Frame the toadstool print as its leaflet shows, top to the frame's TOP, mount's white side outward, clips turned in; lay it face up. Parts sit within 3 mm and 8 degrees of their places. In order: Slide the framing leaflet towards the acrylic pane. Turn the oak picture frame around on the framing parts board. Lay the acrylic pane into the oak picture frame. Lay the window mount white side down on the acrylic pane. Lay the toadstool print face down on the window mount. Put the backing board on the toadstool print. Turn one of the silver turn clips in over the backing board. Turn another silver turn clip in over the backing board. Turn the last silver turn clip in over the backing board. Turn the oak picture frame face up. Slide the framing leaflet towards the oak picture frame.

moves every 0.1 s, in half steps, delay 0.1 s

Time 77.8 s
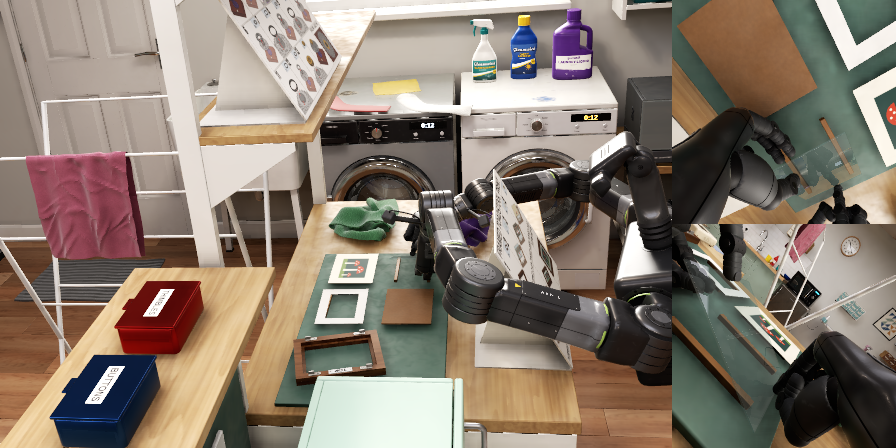C525 R528737699452588497414452482000t522544581i517549625m506543575r490540566l477539560e646711730 L530725666497550587506414550013t515468624i524439625m506439625r490460566l479461559e545686562

Lt500498500i500503500m500503500
Ri500497499 Li500505500m500504500
Lt500497500i500505500m500504500
Ri500499499 Lt500497500i500505500m500504500
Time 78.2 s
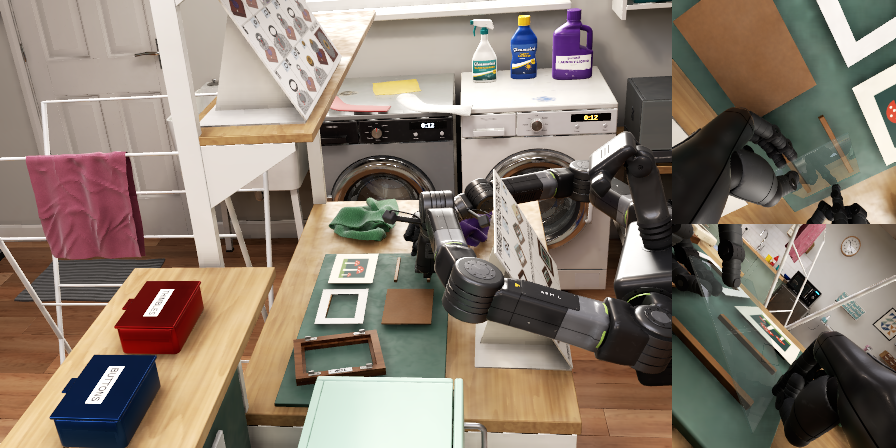C525 R528737699452588497414452482000t522544581i517547624m506543575r490540566l477539560e646711730 L530725666497550587506414550008t515466624i524443625m506443625r490460566l478461560e545686562

Lt500497500i500505500m500504500
Lt500497500m500504500
Ri500499500 Lt500497500m500503500
Ri500499500 L501498498t500497499i499502499m500501499r500500499
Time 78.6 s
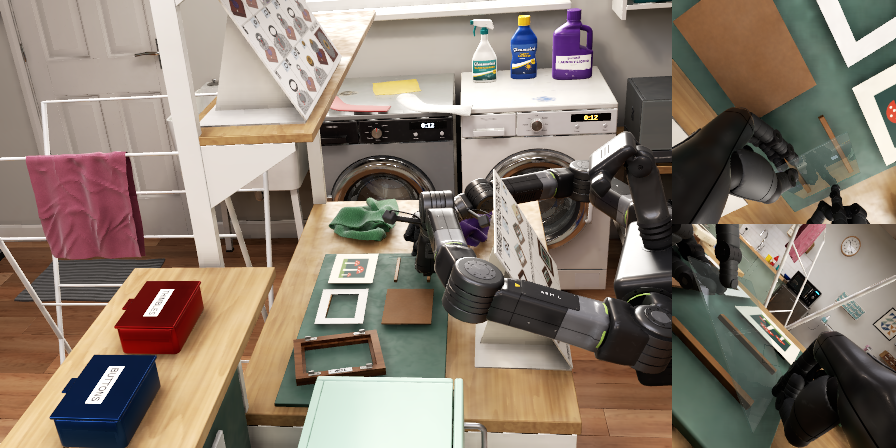C525 R528737699452588497414452482000t521543581i518545624m506543575r490540566l477539560e646711730 L530725666497550587506414550000t515463624i524448626m506448625r490460566l478461560e545686562

Ri499500500 Lt501491497i498505498m500503498r500500497l501500498
Ri499501500 Lt501485494i498508497m500506496
Lt501485494r500500497l501500497
R500500496 Lt501485495i498509497m499507497r500500497l501500497
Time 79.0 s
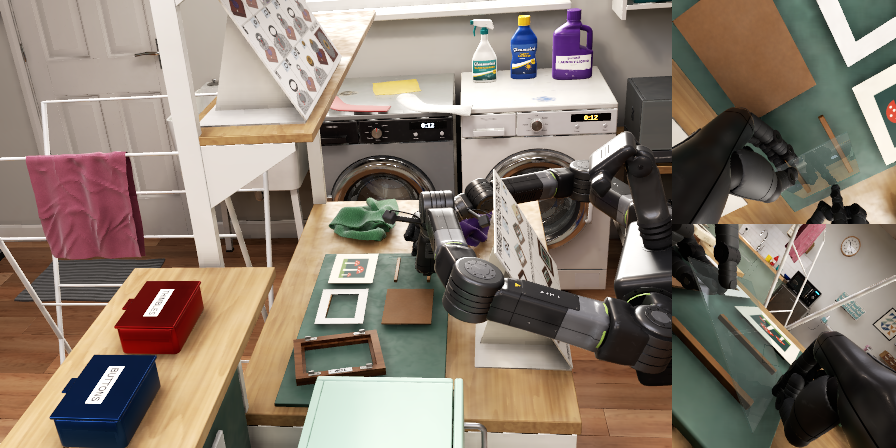C525 R528737699452588497414452482000t521544581i517546624m506543575r490540566l477539560e646711730 L530725666497550587506414550000t515461624i524449626m507449624r490460564l479461558e545686562

Lr500500497
Ri499502501 Lr500500497l501500498
Lt502485494r500500497l500500498
hold
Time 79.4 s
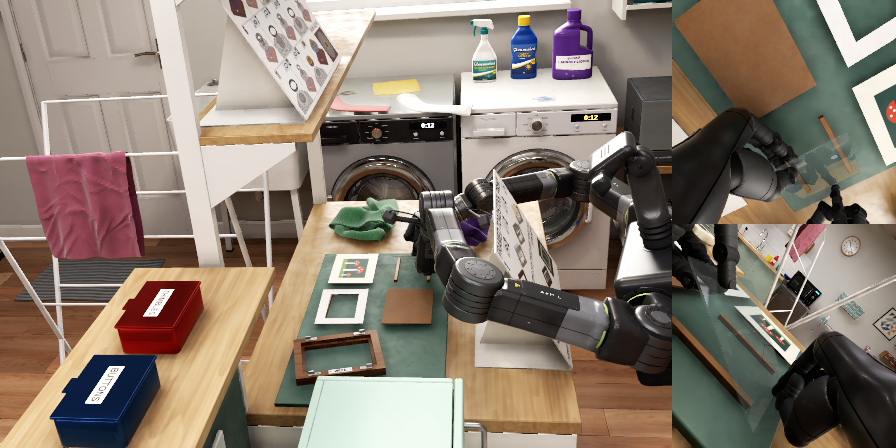C525 R528737699452588497414452482000t521544581i517546624m506543575r490540566l477539560e646711730 L530725666497550587506414550000t515462624i524450626m506449625r490460561l479461555e545686562

Ri499503501 Lr500499497l500500498
R501496498 L501492498
R501488503 L501482498500498500500
R500476521 L501460494500492500500i498508496r500499499l500499499
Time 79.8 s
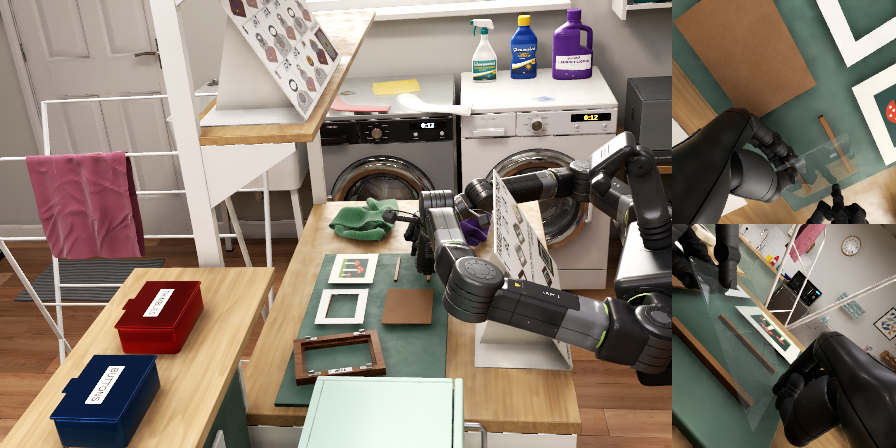C525 R528737699453588497414453482000t522544581i517549625m506543575r490540566l477539560e646711730 L530724666496550587506414550000t515461624i524450626m506449625r490460558l479461553e545686562

R501462544i500499500 L500434482500482500500e514460496
R500458568 L497420464498470499500e519448485
R496462593 L491420445499458497500r499499499l500499499e519446476
R491470606 L487432432497448496500
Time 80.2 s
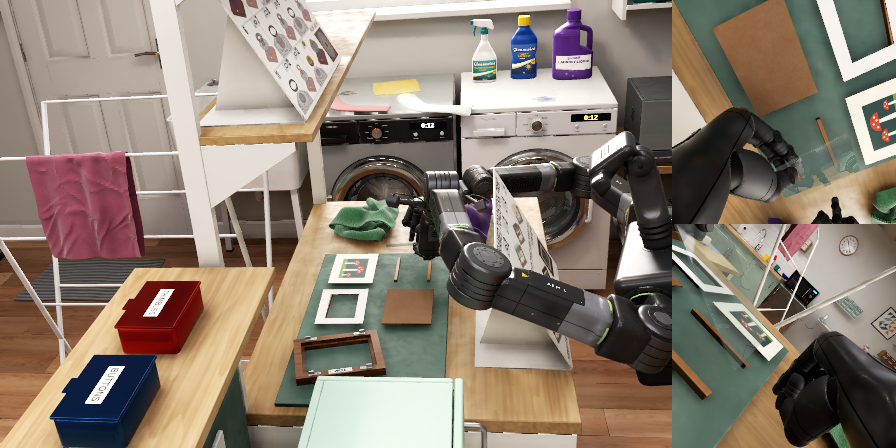C525 R527729713452588497414453482000t522544581i517548625m506543575r490540566l477539560e648708730 L528709660479551584495414551000t515461624i524450625m506449625r490459557l478459552e549676559

R492476604 L480448423497442496500
R493480589 L475466416497434496500r500498499l500499499
R494482567 L472478408496430495500
R498486542 L470486404495428497500
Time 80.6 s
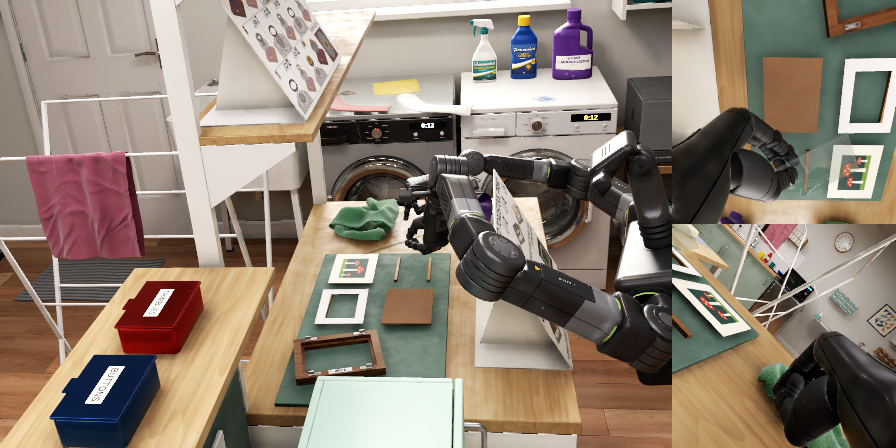C525 R526725733452588497414453482000t522544581i517548625m506543575r490540566l477539560e644710729 L521701642446554564470416545000t515461624i524450625m506449625r490457556l478458551e553668550

R501492519 L467492405495426497500
R502494505 L462500405497426496500
L457506407497426496500e508490484
L451516410496428495500e503498490
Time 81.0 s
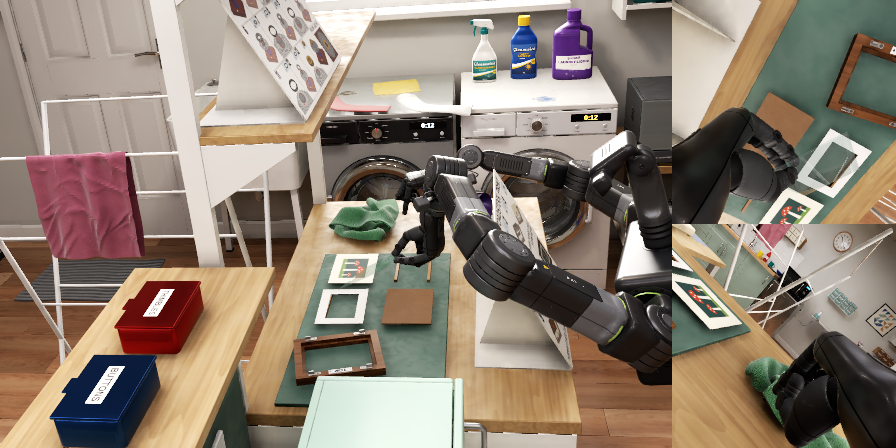C525 R526724736452588497414453481000t522544581i517548625m506543575r490540566l477539560e643710729 L512701621422557527449418525000t515461624i524450625m506449625r490457556l478458551e555665545

L444522413496430495500e497504496
R501496498 L445526421497438496500
L450528432496448498500
L461524450498462499500
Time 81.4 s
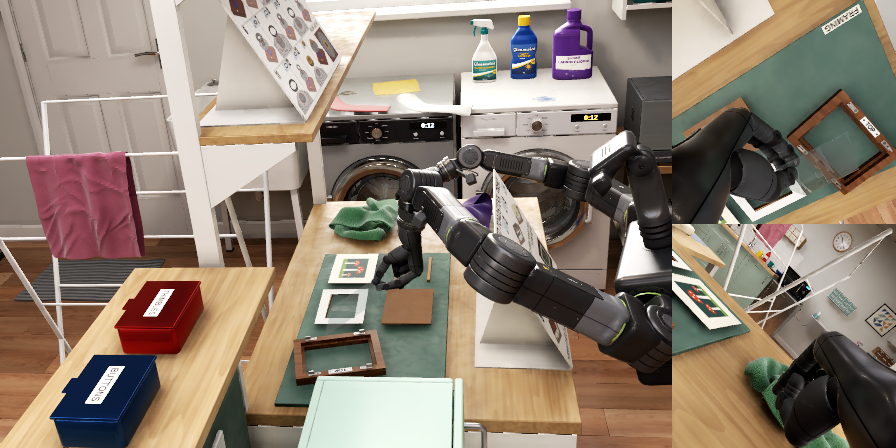C525 R526724736452588497414453482000t522544581i517548625m506543575r490540566l477539560e644710729 L502706605420559493440420503000t515461624i524450625m506449625r490457556l478458551e554666544

L474514468498476499500
L488506480498486499500
L498502492
hold
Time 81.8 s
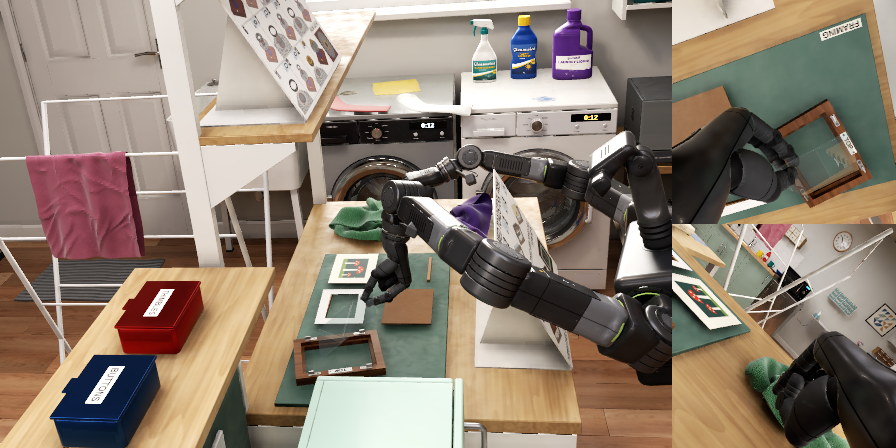C525 R526724736452588497414453481000t522544581i517548625m506543575r490540566l477539560e643710729 L497709599423560479440420495000t515461624i524450625m506449625r490457556l478458551e553668544

L501498498
hold
L501500498501500503500
L505512498503498506500
L509526500505496507500
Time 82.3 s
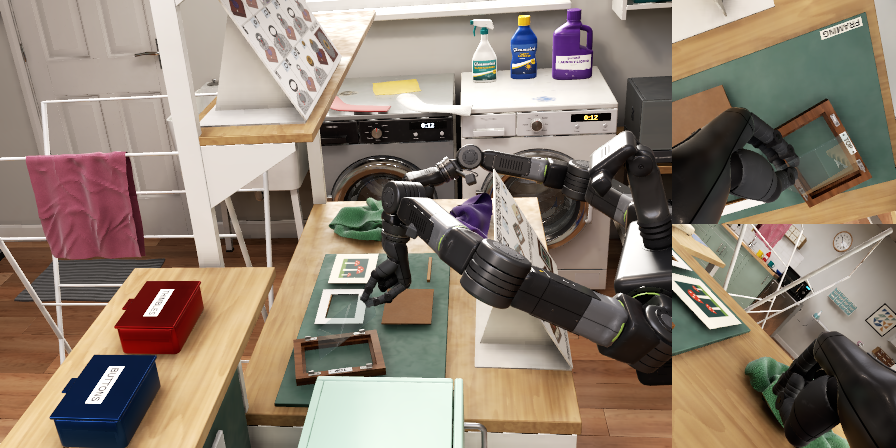C525 R526724736452588497414453482000t522544581i517548625m506543575r490540566l477539560e643710729 L497710599422559479441420494000t515461624i524450625m506449625r490457556l478458551e553668544

L511534501506494510500
L511534501506494510500
L509528500502498508500
L505522498502500505500
